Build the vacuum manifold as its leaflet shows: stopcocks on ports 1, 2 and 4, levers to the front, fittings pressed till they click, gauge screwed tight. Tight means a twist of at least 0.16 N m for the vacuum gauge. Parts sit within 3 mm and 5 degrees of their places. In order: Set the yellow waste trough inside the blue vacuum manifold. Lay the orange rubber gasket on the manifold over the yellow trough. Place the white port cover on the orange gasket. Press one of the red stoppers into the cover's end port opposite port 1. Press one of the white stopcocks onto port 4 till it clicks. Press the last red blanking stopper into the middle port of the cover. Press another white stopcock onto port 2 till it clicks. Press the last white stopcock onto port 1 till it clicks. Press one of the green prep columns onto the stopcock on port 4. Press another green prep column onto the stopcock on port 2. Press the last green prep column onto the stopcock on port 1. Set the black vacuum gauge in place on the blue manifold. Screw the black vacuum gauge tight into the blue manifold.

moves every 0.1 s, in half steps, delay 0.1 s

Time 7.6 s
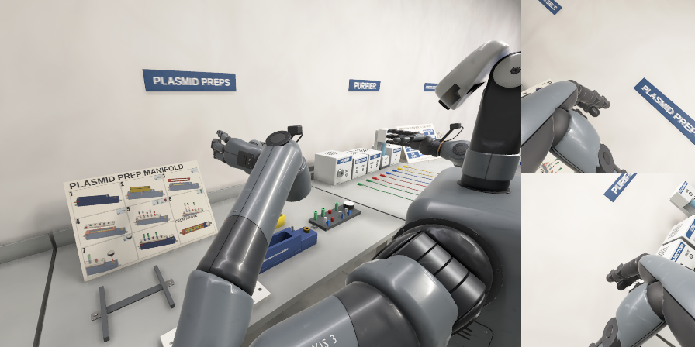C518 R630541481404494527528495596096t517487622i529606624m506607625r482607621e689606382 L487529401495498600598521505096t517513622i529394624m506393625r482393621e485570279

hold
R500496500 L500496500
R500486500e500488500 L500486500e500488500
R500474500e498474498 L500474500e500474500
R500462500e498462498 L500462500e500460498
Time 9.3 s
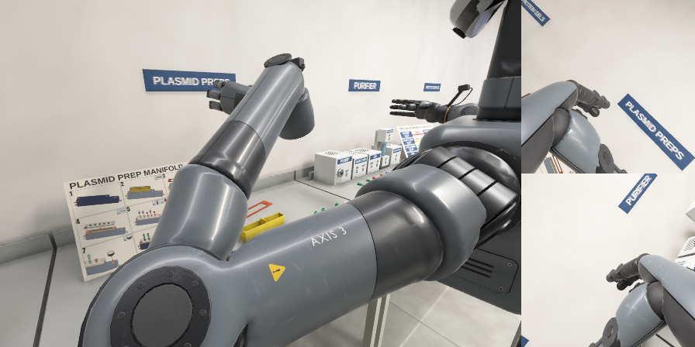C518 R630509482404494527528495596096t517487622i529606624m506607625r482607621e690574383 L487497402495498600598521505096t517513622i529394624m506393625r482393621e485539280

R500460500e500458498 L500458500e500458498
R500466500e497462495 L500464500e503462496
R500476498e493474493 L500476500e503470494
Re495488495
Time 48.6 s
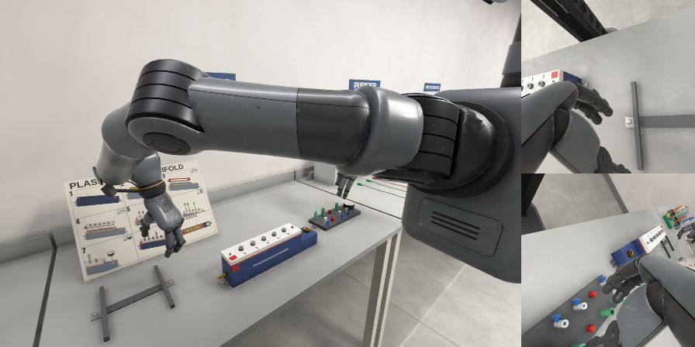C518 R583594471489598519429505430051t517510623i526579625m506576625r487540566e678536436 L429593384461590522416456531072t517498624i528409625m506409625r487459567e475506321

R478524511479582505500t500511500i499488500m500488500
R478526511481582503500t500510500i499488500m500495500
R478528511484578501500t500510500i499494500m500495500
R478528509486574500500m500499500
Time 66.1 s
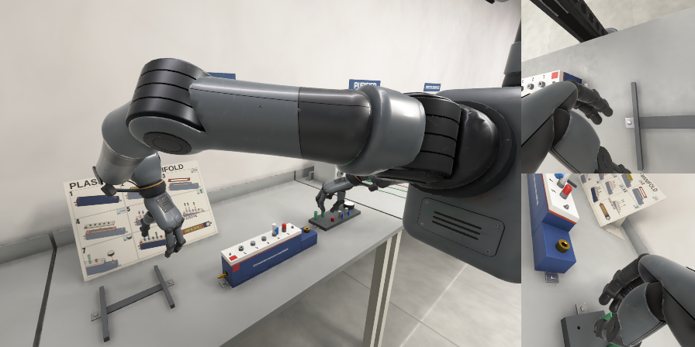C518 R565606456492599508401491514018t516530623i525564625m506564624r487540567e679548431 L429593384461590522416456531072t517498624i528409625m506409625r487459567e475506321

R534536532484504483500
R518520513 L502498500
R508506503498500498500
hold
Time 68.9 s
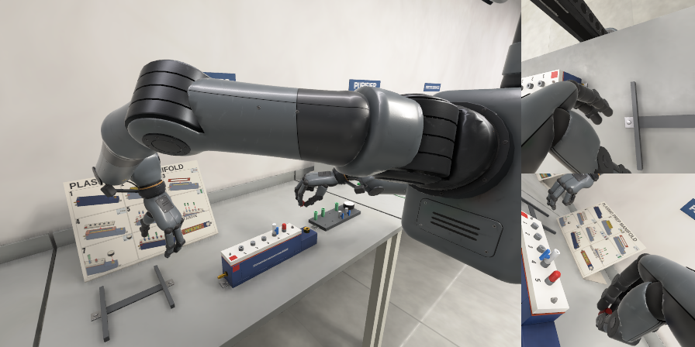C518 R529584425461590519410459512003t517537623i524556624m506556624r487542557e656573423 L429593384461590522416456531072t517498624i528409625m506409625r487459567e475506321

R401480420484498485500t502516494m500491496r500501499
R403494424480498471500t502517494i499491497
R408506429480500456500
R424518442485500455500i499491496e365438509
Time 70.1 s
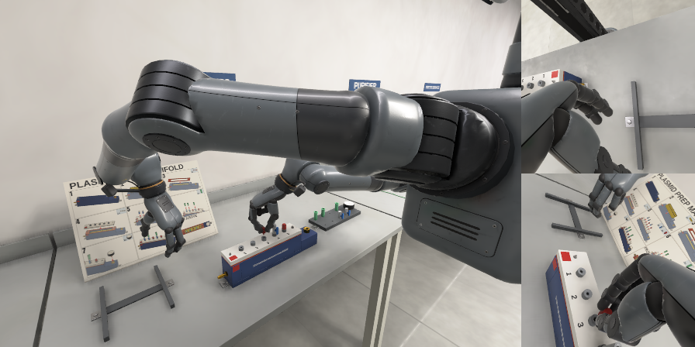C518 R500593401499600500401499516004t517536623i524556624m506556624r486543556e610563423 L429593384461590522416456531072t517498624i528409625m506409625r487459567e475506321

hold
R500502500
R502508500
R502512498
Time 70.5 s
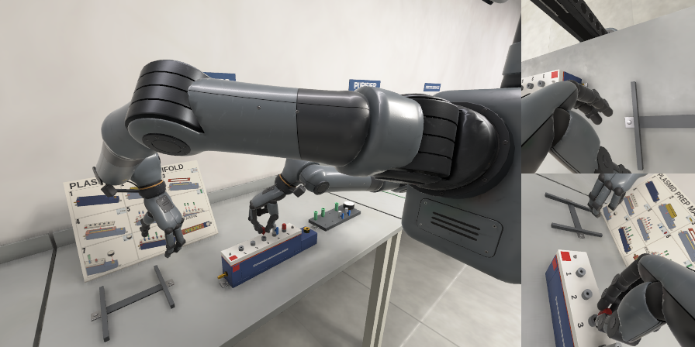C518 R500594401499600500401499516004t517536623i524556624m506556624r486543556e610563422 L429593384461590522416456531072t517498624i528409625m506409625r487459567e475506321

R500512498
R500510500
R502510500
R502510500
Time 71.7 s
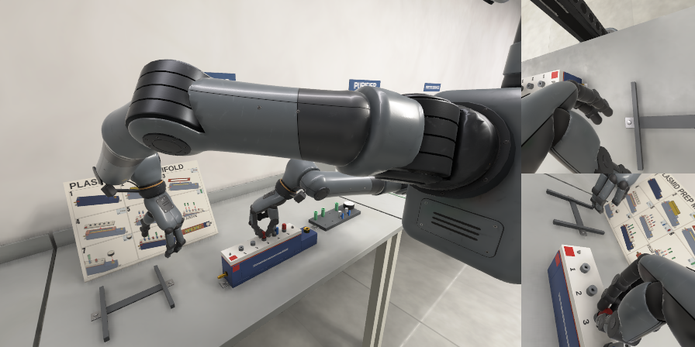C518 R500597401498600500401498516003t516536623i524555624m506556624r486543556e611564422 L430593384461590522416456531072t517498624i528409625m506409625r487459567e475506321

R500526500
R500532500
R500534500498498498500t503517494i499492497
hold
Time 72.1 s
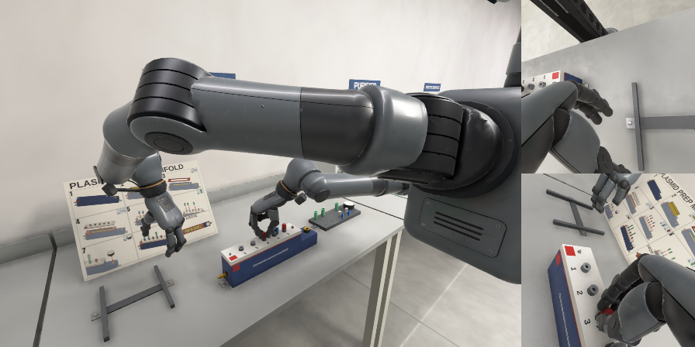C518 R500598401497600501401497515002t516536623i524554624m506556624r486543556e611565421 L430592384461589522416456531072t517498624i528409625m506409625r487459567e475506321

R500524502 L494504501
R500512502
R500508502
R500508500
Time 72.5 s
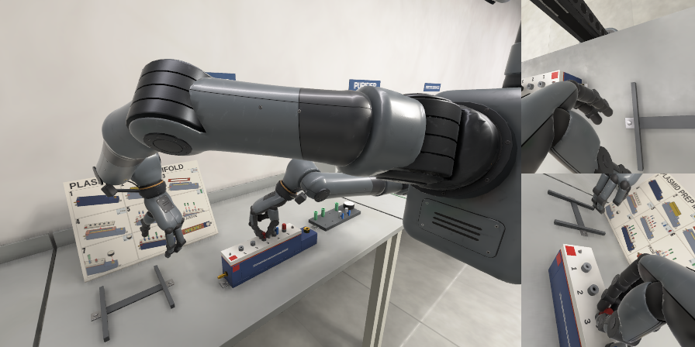C518 R500598401498600500401498515003t516536623i524554624m506556624r486543556e611564422 L429593384461590522416456531072t517498624i528409625m506409625r487459567e475506321

hold
R500508500
hold
R500506500t501509497i500496498m500496498
R500502500t500501500i500499500m500499500
R502500502t500499500i500501500m500501500 L500500502
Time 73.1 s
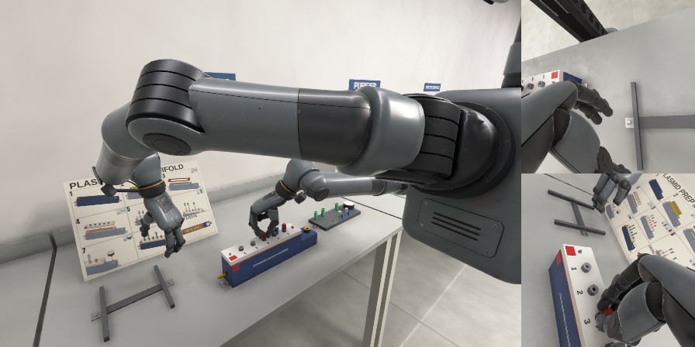C518 R500598401498600500401498515004t516535623i524555624m506556624r486543556e611564422 L429593384461590522416456531072t517498624i528409625m506409625r487459567e475506321

R500498502t500498500i500502500m500502500
R500486502t500498500i500502500m500502500 L502500502
R502464502t500498500i500503500m500503500
R508442503500500502500t500495500i501507500m500506500r500499504
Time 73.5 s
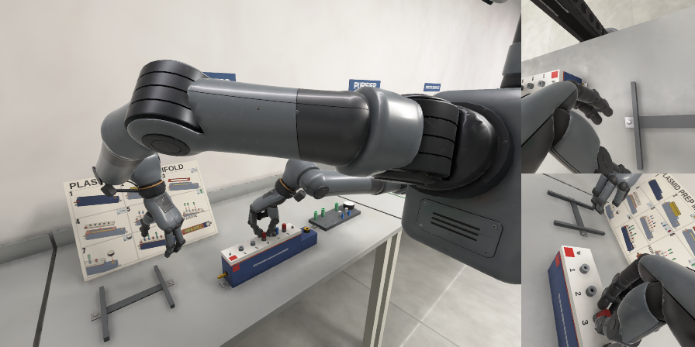C518 R500594401498600500401499515009t516533623i524557624m506559624r486543556e611563422 L429593384461590522416456531072t517498624i528409625m506409625r487459567e475506321

R515430510501500504500t500497500r500499505e506476525
R527432520504496513500r500500506e533478537
R543442533508492528500r500499505e569498537
R563462548515490537500r500499505
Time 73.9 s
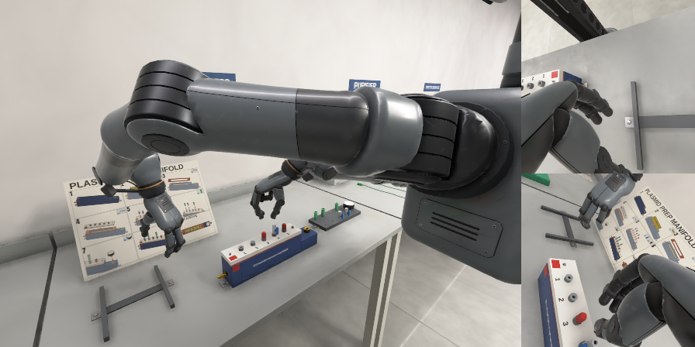C518 R505580405487599503402487512018t516530623i525564624m506564624r487542563e618560429 L429593384462590522415456531072t517498624i528409625m506409625r487459567e475506321

R584480562520488542500
R594494569523486536500r500499502
R600508574523486524500r500499501
R597522576521486509500 L498500498
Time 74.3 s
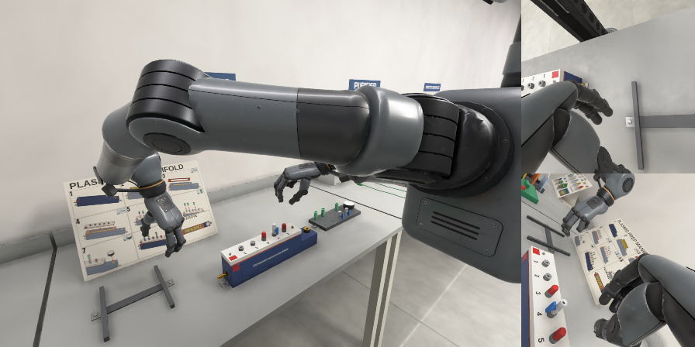C518 R524577420462591516408462498018t516530623i525564624m506564624r487540566e650564432 L430593384462590522416456531072t517498624i528409625m506409625r487459567e475506321

R593530577517486497500
R593536577514488490500
R593540577514490488500
R591544577510490485500e576412508
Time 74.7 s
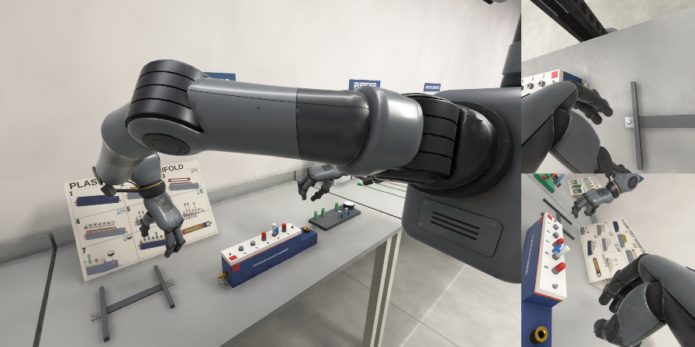C518 R544584437464590524407467485018t516529623i525564624m506564624r487540566e673551433 L429593384462590522415456531072t517498624i528409625m506409625r487459567e475506321

R588546574505490481500
R580544571499490478500
R567540563494492475500
R558536556488494474500
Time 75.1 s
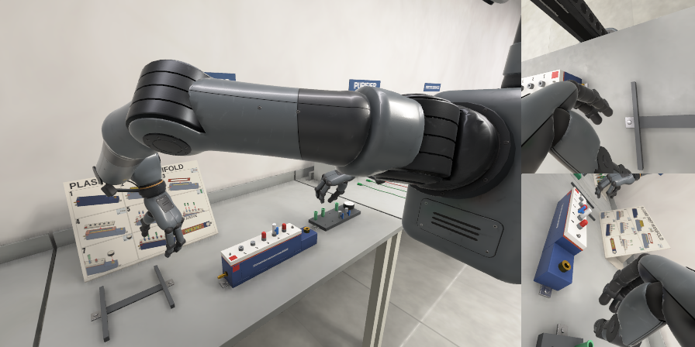C518 R562594452476595522404481478018t516529623i525564624m506564624r487540566e682531435 L429593384461590522416456531072t517498624i528409625m506409625r487459567e475506321

R553534549482494473500
R551536546478496474500
R551540546475496476500
R544540539477496480500
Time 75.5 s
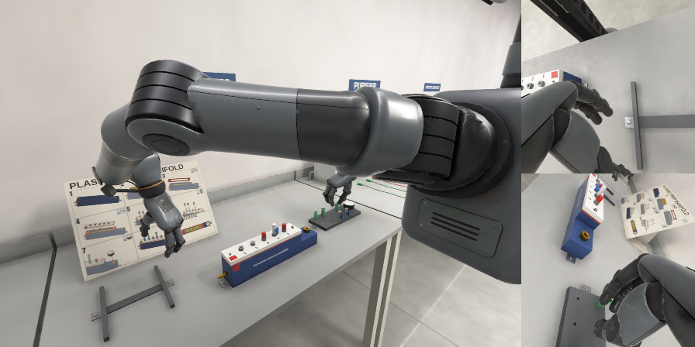C518 R574602462494600508403496477018t516530623i525564624m506564624r487540566e678524438 L429593384461590522416456531072t517498624i528409625m506409625r487459567e475506321

R534536530484498487500
R522530518
R511514508498500498500
hold
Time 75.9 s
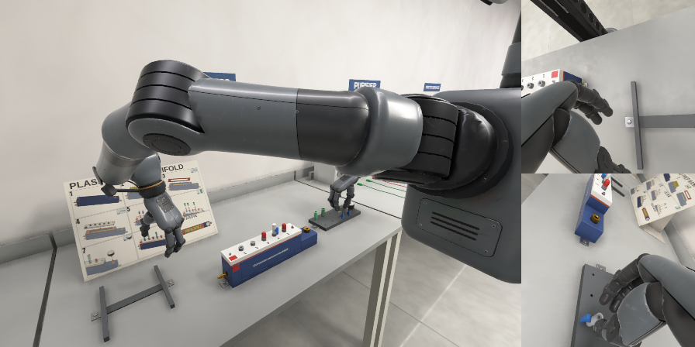C518 R580608466499600500403499476018t516530623i525564624m506564624r487540566e676527439 L429593384461590522416456531072t517498624i528409625m506409625r487459567e475506321

hold
hold
R498512500500498500500t501504500i500497500m500496500
R498526500
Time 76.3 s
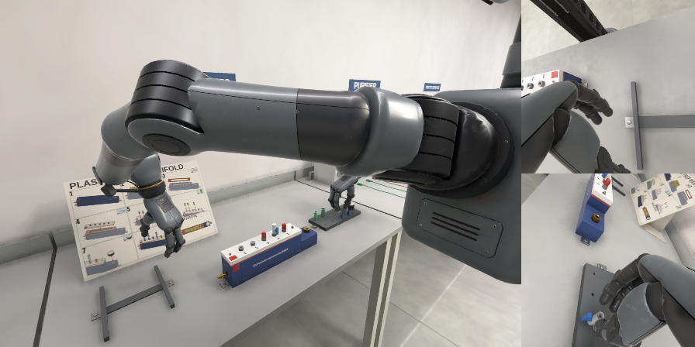C518 R579609466499600500403499475017t516530623i525564624m506563624r487540566e676527439 L429593384461590522416456531072t517498624i528409625m506409625r487459567e475506321

R498528500i500496500m500496500
R500522500t500503500i500496500m500496500
R500512498t500503500i500496500m500496500
Ri500496500m500496500
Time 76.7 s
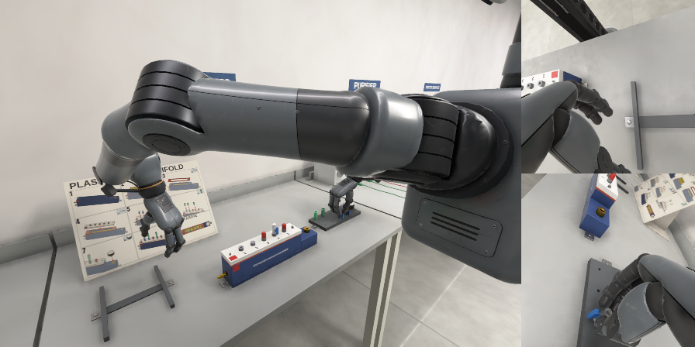C518 R579614466499600500403499475007t517535623i525559624m506558624r487540566e675530440 L429593384461590522416456531072t517498624i528409625m506409625r487459567e475506321

Rt500503500i500496500m500495500
Rt500499500i500496500m500500501
Ri500495500m500501500
Rt500505498i500499499m500497498
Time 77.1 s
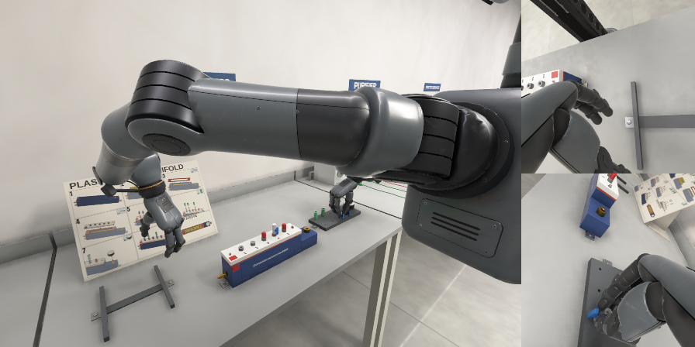C518 R579614466499600500403499475006t517534624i524555625m506556625r487540566e675530439 L429593384461590522416456531072t517498624i528409625m506409625r487459567e475506321

Rt501513496i500497498m500493497r500501498
Rr500500497
Rt501513496i500495498
Rt501513496i499494498m500493497r500500497
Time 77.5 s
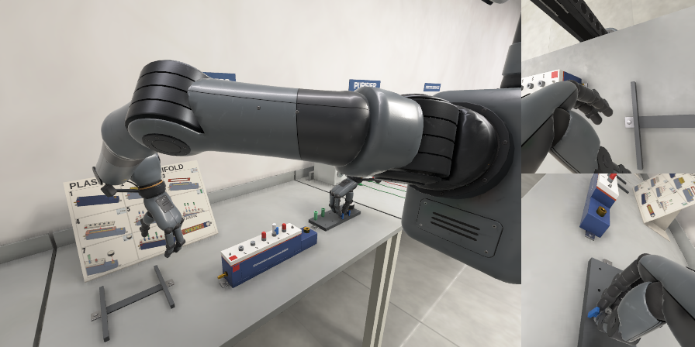C518 R579614466499600500403499475002t517537623i524556624m506555625r487540564e675530439 L429593384461590522416456531072t517498624i528409625m506409625r487459567e475506321

R500494500t501512496r500500497
R500472500
R496448497502500502500i499493497r500500497
R484430485507500505500
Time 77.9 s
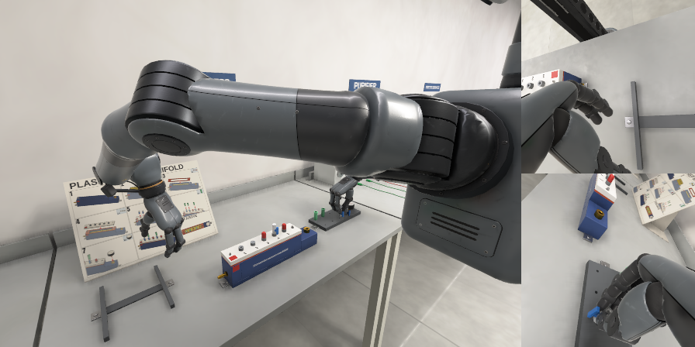C518 R579608466499600500403499475001t517538623i524556624m506555625r487540561e676527439 L429593384461590522416456531072t517498624i528409625m506409625r487459567e475506321

R470422471515500510500e517458495
R449424454523500520500m500493496r500501498
R431430437530500529500
R419440425527500535500t501513496m500492496r500501498
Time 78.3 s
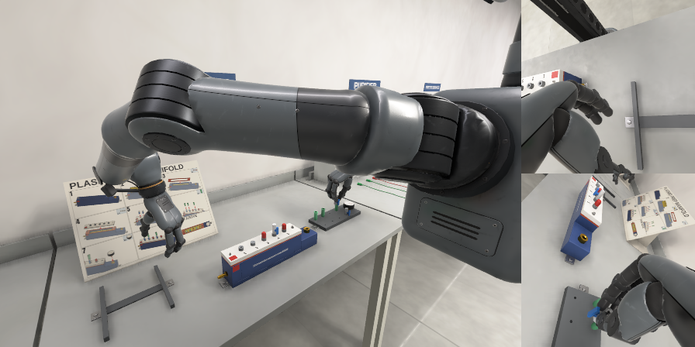C518 R568592457486598517404490474001t517537623i524555624m506555624r487541558e680521437 L429593384462590522416456531072t517498624i528409625m506409625r487459567e475506321

R413448420519498533500t501515495i499493498r500501499
R408456417510498528500t502517494i499492497m500491495r500501499
R402460416501498522500t502518493i499491496m500490495r500501499
R398468417496498516500t502517493
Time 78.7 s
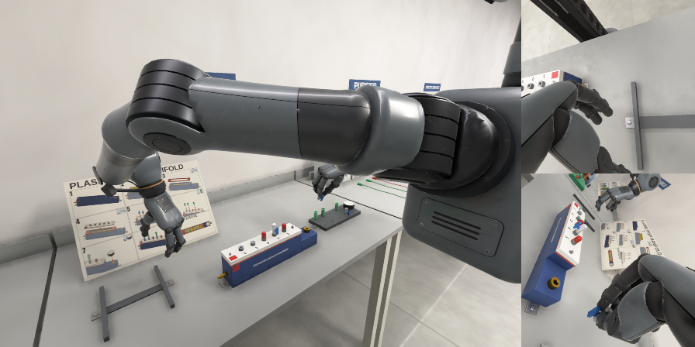C518 R548582440466591524408474472001t517538623i524555624m506555624r486542557e674535439 L429593384461590522416456531072t517498624i528409625m506409625r487459567e475506321

R396474417492498511500t501514495i499492497m500491496
R396478415491498509500t502516494m500490495
R398484415489498506500t502517494i499491497
R396492415486498496500
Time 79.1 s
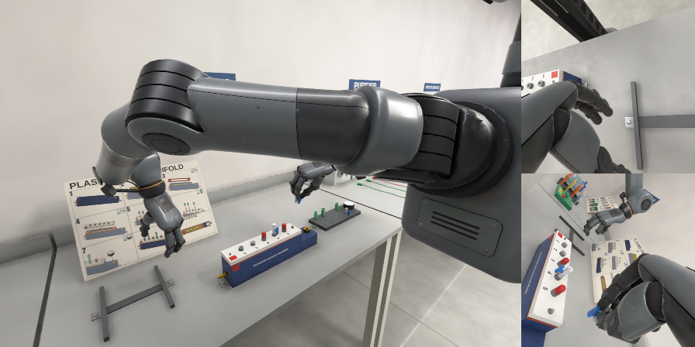C518 R525577422461590517410466473001t517538623i524555624m506555625r486543556e652549440 L429593384461590522416456531072t517498624i528409625m506409625r487459567e475506321

R394498417484498483500
R393508421483498469500
R398518425482498459500
R413530434486500457500
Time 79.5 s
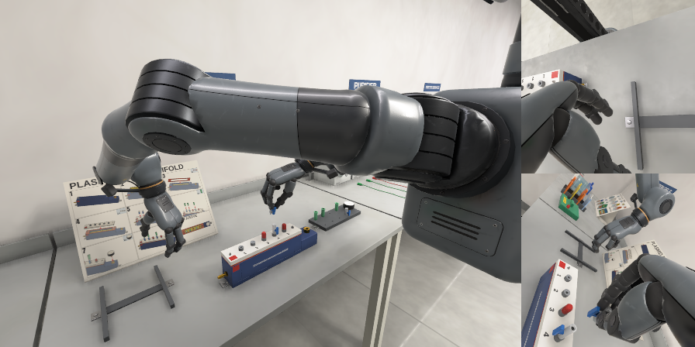C518 R503579405480598504405482475001t517538623i524555624m506555625r486543556e620546438 L429593384461590522416456531072t517498624i528409625m506409625r487459567e475506321

R432542445490500462500
R457550465495500477500
R478550482499500492500 L504498503
R495534495 L504498503
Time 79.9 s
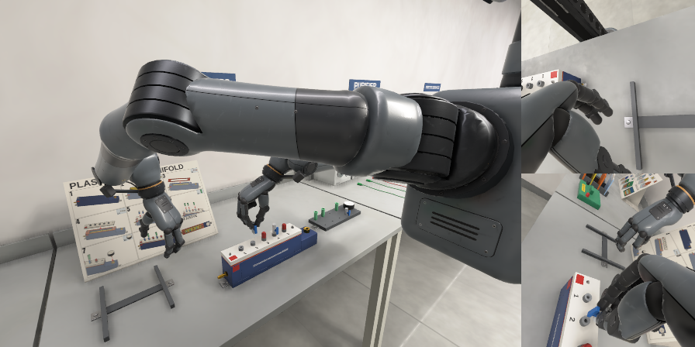C518 R492589395499600500403499475001t517538623i524555624m506555625r486543556e602544430 L429593384462590522416456531072t517498624i528409625m506409625r487459567e475506321

Rt501514495i499492497m500491496
Rt500510496i499493497m500493496
hold
Re499494504 L498500498
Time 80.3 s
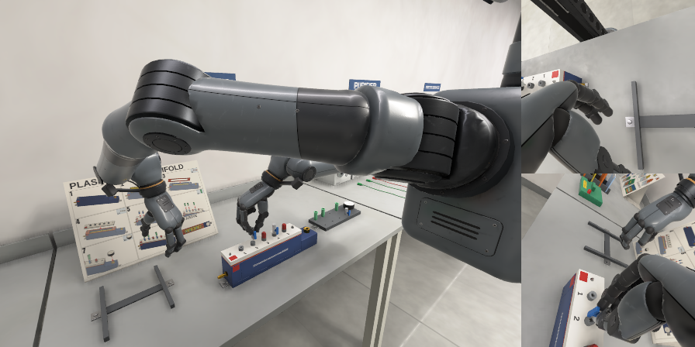C518 R493590396499600500403499476001t517537623i524555624m506555624r486543556e602544429 L429593384461590522416456531072t517498624i528409625m506409625r487459567e475506321

R500502498500494502500t501512496i500495498
R500502500499488504500
R500504500501486504500
R502504500501486504500
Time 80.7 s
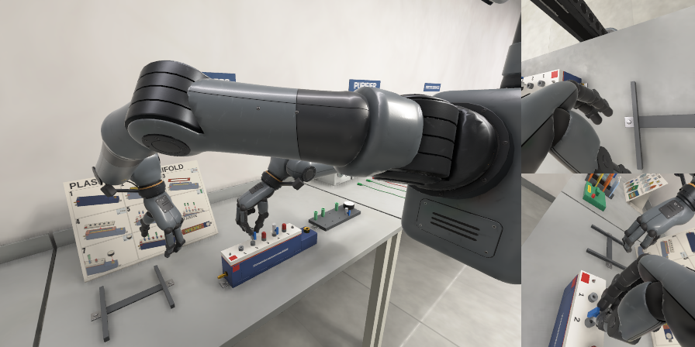C518 R492591395497600500405497469001t517537623i524555624m506555624r486543556e602544430 L429593384461590522416456531072t517498624i528409625m506409625r487459567e475506321

R502504498501486504500
R500504498499488504500
R500506500
R500508500500498500500
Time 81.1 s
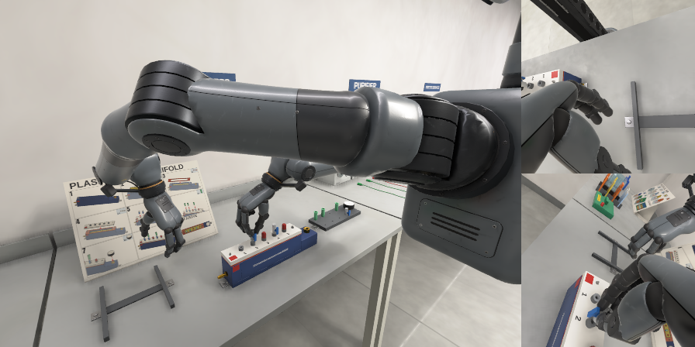C518 R492592395494600500408494461001t517537623i524555624m506555624r486543556e603544430 L429593384461590522416456531072t517498624i528409625m506409625r487459567e475506321

R502510500
R502512500
R500510500
R500506500
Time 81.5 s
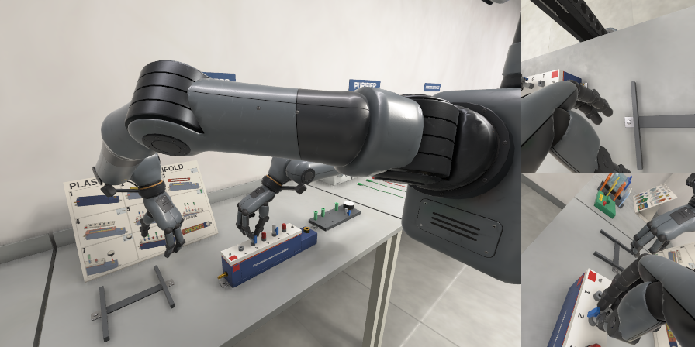C518 R492594395494600500408495461001t517537623i524555624m506555624r486543556e603545430 L429593384461590522416456531072t517498624i528409625m506409625r487459567e475506321

R500506500t502514495i499493497m500493496
Rt502516494i499492497m500492496
R500506500t502518493m500491496
hold
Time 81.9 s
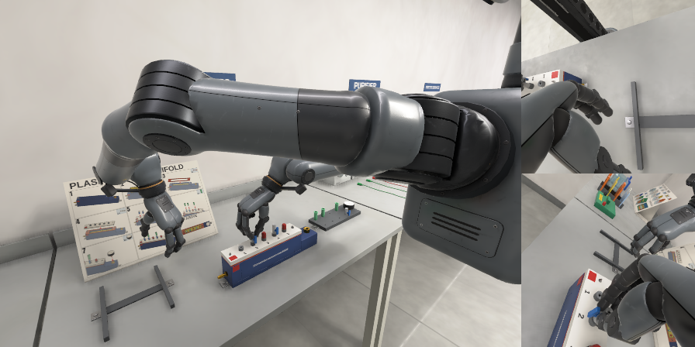C518 R492594395494600500408494461001t517538623i524555624m506555624r486543556e603545430 L429593384461590522416456531072t517498624i528409625m506409625r487459567e475506321

hold
R500506500500504500500i499491496m500490495
R500508500500508500500
R500514500
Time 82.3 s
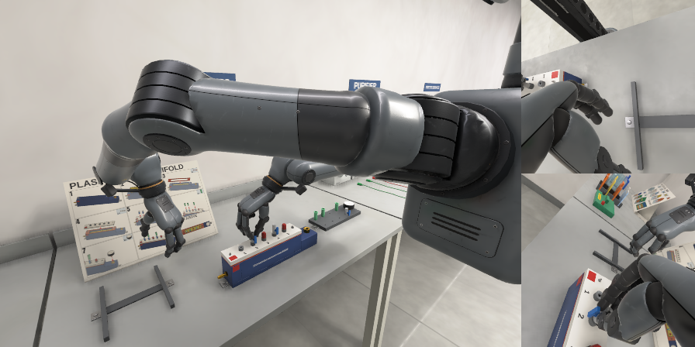C518 R492594395493600501407494464000t517538623i524555624m506555624r486543556e603545430 L429593384461590522416456531072t517498624i528409625m506409625r487459567e475506321

R500522500
R500530500500502498500
R500534500 L498502500
hold
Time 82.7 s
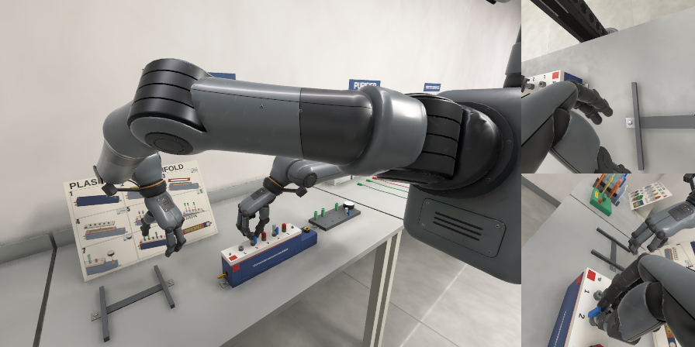C518 R492595395492600501407493465000t517537623i524554623m506554623r486543556e603546429 L430592384461589522416456531072t517498624i528409625m506409625r487459567e475506321

R500530500
R500520500
R500510500
R500508500
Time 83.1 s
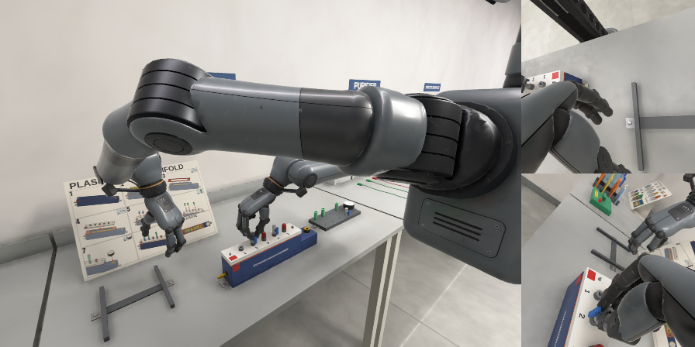C518 R492594395493600501407494465000t517537623i524554623m506554624r486543556e603546429 L430593384461590522416456531072t517498624i528409625m506409625r487459567e475506321

hold
hold
R500504500t501514495i500494498m500493497
R500500500t500505499i500498500m500498499
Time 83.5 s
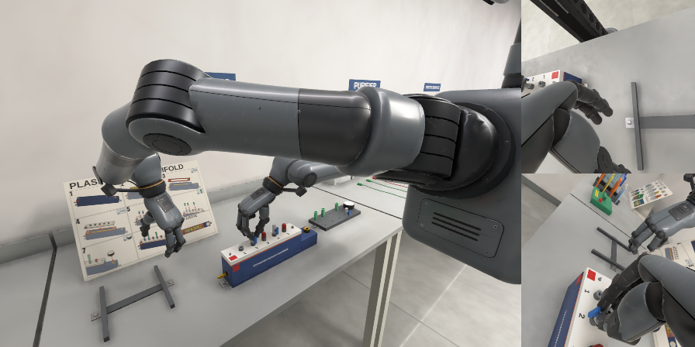C518 R492594395494600501407494465001t517537623i524554623m506554624r486543556e603546430 L430593384461590522416456531072t517498624i528409625m506409625r487459567e475506321

R498498500t500499500i500501500m500501500
R500494500t500499500
R500474502t500499500i500502500m500502500 L502500502
R502448502t500498500i500502500m500502500 L502500502
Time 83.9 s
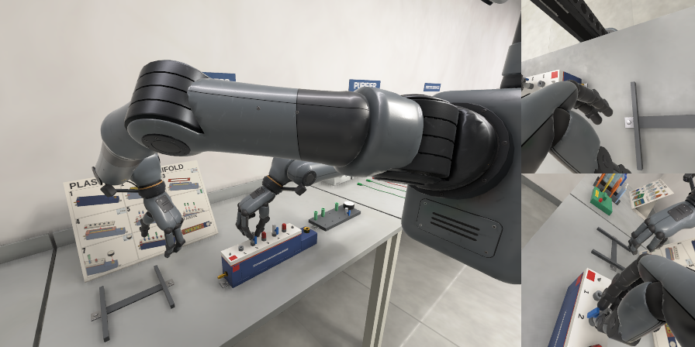C518 R492592395494600501407495465005t517534623i524556624m506556624r486543556e603545430 L429593384462590522415456531072t517498624i528409625m506409625r487459567e475506321

R513430510499500504500t500496500i500505500m500506500r500499502e511468522
R524424518501502508500i501506500m500507500r500499505
R543434533505502519500t500497500r500498507
R564446546508502530500i500503500r500498506
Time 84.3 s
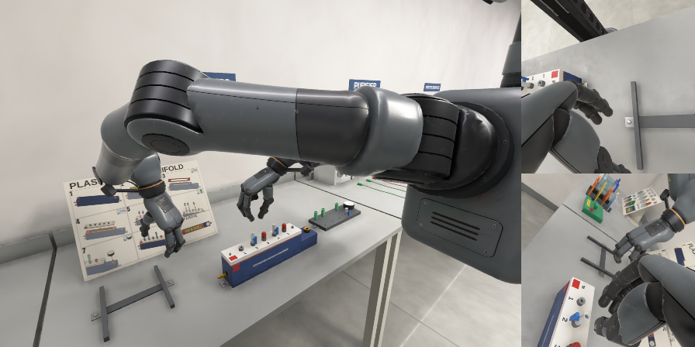C518 R497577399486599503407488465015t517531623i525562624m506563624r487541561e610540436 L429593384462590522415456531072t517498624i528409625m506409625r487459567e475506321

R585466562511504536500i500502501r500499505
R600480574515504537500
R607498579514504526500t500499501r500500502
R607510581514504516500
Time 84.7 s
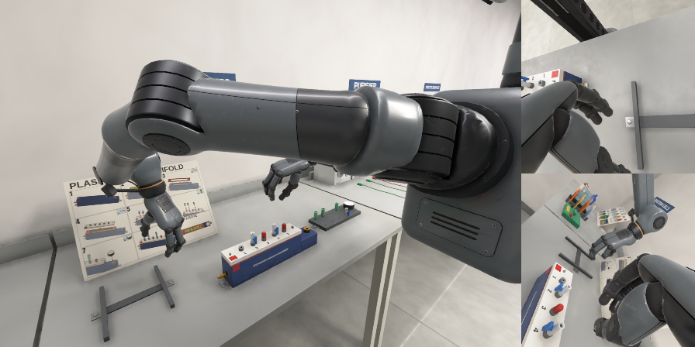C518 R517571415463592513411469466017t517530623i525564625m506564624r487540566e641547442 L430593384462590522416456531072t517498624i528409625m506409625r487459567e475506321

R603520581511506506500t500499500r500500501 L498500498
R599524580509506497500
R599530580507506493500 L498500498
R601536582507506491500
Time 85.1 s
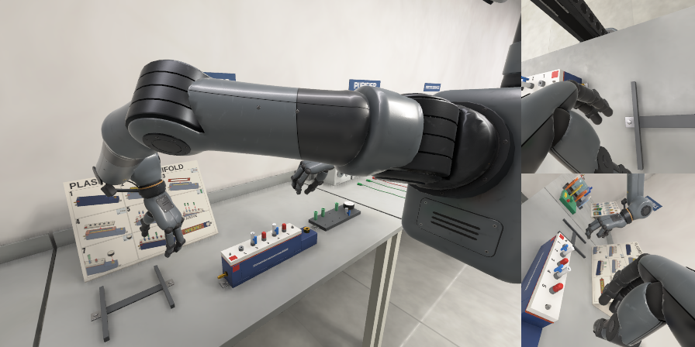C518 R539576432462590522410470468018t517529623i525564625m506564624r487540566e667541440 L429593384462590522415456531072t517498624i528409625m506409625r487459567e475506321

R601540582508506489500
R599542580506506489500
R595546578499504484500
R591548579492504476500
